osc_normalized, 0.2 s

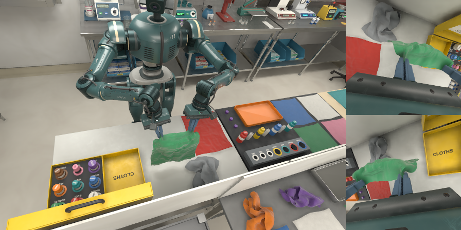R 564 -111 291, 24 19 -95, 0 -98 -20, 2. L 566 39 291, 24 -18 -96, -1 -98 18, 2. Base. Camera 961 -267 961, -57 28 -77, 30 94 13

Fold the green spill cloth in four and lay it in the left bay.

[-0.037, -0.002, -0.121, -0.011, 0.014, 0.001, 0.99, -0.034, -0.001, -0.119, -0.004, 0.017, -0.001, 0.99, 0.000, 0.000, 0.000]
